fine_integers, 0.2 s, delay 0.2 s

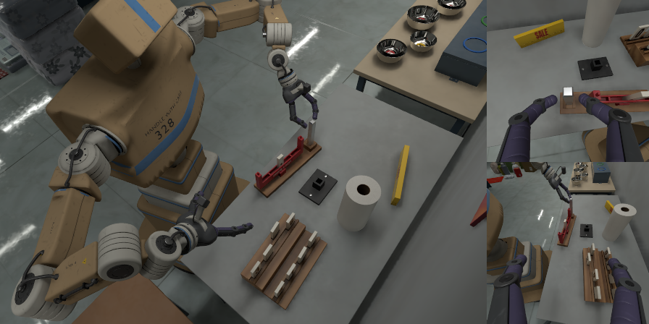R 369 -242 971, 12 75 -65, 97 -22 -9, 126, tips 0 -74 146, 0 74 147. L 462 230 810, 56 -26 -79, -43 -90 -1, 33, tips 0 25 146, 0 -25 146. Base. Camera 613 -517 1706, -28 48 -83, 92 37 -10
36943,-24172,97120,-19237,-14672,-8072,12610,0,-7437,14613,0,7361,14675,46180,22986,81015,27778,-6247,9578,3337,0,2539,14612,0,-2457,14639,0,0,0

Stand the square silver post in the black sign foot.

36945,-24177,97102,-19237,-14680,-8081,12610,0,-7436,14613,0,7360,14675,47224,22437,78717,27754,-6243,9612,1800,0,1661,14606,0,-1681,14620,-2,1,0
